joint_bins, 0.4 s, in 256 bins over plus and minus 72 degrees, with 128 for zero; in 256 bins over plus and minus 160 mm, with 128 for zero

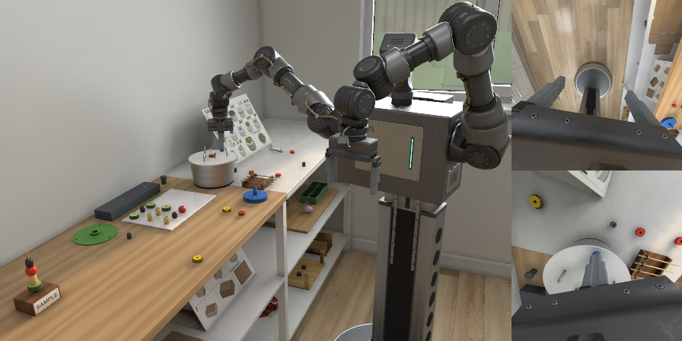R joints 30 127 -86 77 -45 40 16, 24 -821 140, 0 -2 -100, -68 73 -1, 0. L joints 154 -2 -138 105 -26 52 -162, 454 60 299, 0 0 -100, 0 -100 0, 110. Torso joints 726. Base. Camera 1425 588 743, -71 -62 -34, -64 76 -4

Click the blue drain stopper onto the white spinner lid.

124 133 133 130 126 131 128 0 128 129 127 129 128 127 127 255 128 128 128 128
